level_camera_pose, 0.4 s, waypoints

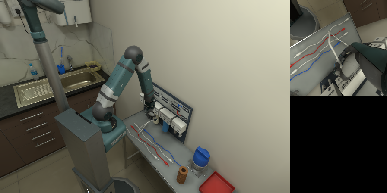R 97 894 899, 57 77 -29, -50 61 62, 2, tips 18 34 106, 19 58 108, 6 45 63. Base. Camera 1933, 1 59 81, 100 -3 0
R524723475557577471450561562002t500500500i500500500m500500500 B500500500

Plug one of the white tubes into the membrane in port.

R527736493569571488447561558000t501511495i502491495m500499501
